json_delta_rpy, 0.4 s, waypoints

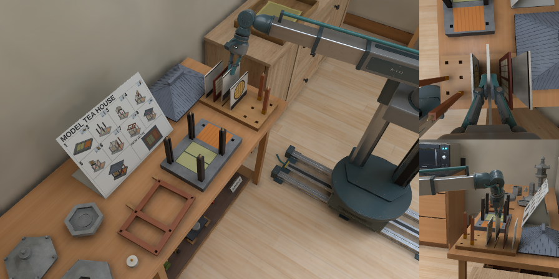R 339 -763 184, 44 -1 -90, -2 -100 0, 4. Base. Camera 1373 -176 1182, -52 -35 -78, -56 83 0

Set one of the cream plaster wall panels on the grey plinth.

{"arm": {"position": {"x": 141.6, "y": -31.8, "z": 96.8}, "rotation": {"roll": 0.0, "pitch": 0.0, "yaw": 0.5}, "grip": 0.00}}
